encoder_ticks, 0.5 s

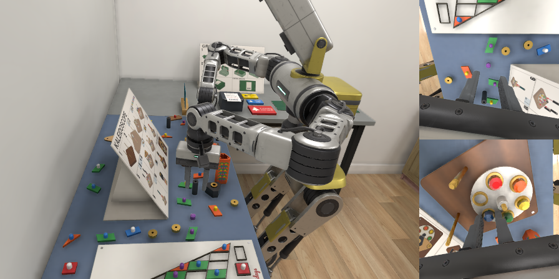R joints 92 49 -114 125 -102 57 1, 348 -123 51, 5 23 -97, -98 22 0, 22. L joints 105 58 -106 115 -84 84 -47, 401 240 151, 0 1 -100, 98 -22 0, 35. Torso joints 375. Base. Camera 489 899 675, -15 -86 -49, -99 12 9
3100,2600,755,3470,891,2701,2057,22,3243,2704,842,3351,1088,3002,1509,35,375,0,0,2048

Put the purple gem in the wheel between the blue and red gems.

3171,2685,785,3514,987,2774,1958,22,3165,2674,816,3347,1015,2932,1442,32,375,0,0,2048
